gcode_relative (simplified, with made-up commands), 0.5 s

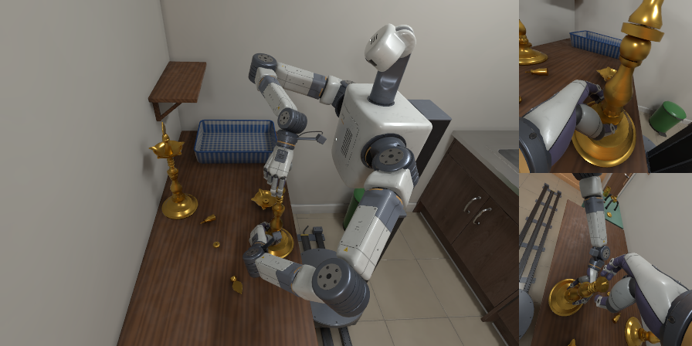R 349 108 1095, 1 -2 -100, 42 91 -2, 40, tips 15 19 124, 24 74 126, 7 74 125, -10 40 62, -21 39 57. L 354 111 850, -63 -45 -64, -50 86 -11, 40, tips 15 -18 124, 23 -77 125, 7 -70 125, -10 -43 56, -22 -42 51. Base. Camera 476 770 1721, -6 -76 -64, -100 5 4

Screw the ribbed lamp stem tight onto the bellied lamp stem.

T1 G91 G1 X1.0 Y1.3 Z-0.1 A0.1 B0.0 C42.5 S39.9
T1 M100 (ring) 0.1 -0.4 1.2
T1 M100 (little) -0.7 0.0 1.1
T2 G91 G1 X0.0 Y0.0 Z0.0 A0.0 B0.0 C0.0 S25.3
